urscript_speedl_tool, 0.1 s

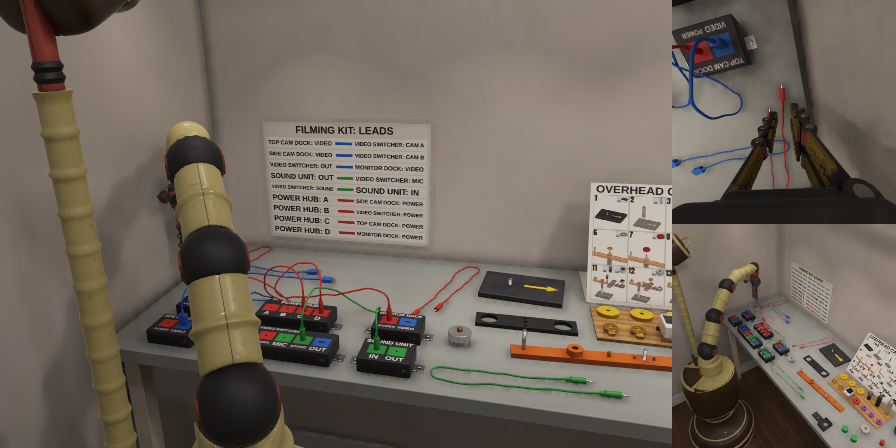R -408 556 1444, -3 100 1, -88 -4 47, 21. Base. Camera 1489, -1 33 94, 100 4 0

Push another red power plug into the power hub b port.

speedl(in_tool([0.015, -0.010, 0.162, 0.00, 0.00, 0.00]), a=5)
rq_move(215)
set_base([0.000, 0.000, 0.00])
